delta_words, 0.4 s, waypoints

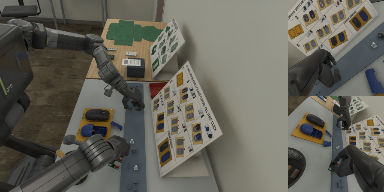R -64 615 365, 0 100 0, 36 0 93, 2, tips 15 34 124, 16 57 125, 7 45 63, -10 43 56, -22 41 51. L -1 647 644, 6 100 -1, -99 6 11, 5, tips 17 -32 106, 18 -61 108, 6 -43 74, -10 -40 66, -22 -39 59. Base. Camera 1493, 5 65 76, 100 -7 0

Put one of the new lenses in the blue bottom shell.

R near 1 close 2t500508497i501491497m500500500r500500500l500500500 L right 2 down 11 near 145 ccw 4t500500500i500500500m500500500l500499500 B500500500
